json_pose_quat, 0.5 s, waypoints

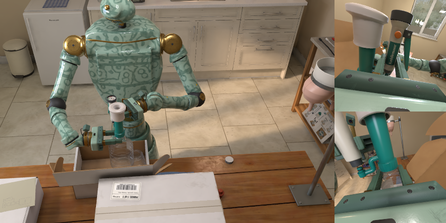R 487 -27 282, -3 100 0, 100 3 0, 43. L 431 -47 360, 46 -89 1, -89 -46 0, 26. Base. Camera 1565 87 1285, -78 7 -63, 8 100 1
{"right": {"position": [0.487, -0.027, 0.282], "rotation": [0.508, -0.490, -0.508, -0.492], "gripper": 0.043}, "left": {"position": [0.431, -0.047, 0.360], "rotation": [0.372, 0.600, -0.365, 0.607], "gripper": 0.026}, "base": [0.000, 0.000, 0.000]}

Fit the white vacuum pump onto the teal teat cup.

{"right": {"rotation": [0.509, -0.490, -0.508, -0.493], "gripper": 0.030}, "left": {"position": [0.429, -0.045, 0.351], "gripper": 0.012}}
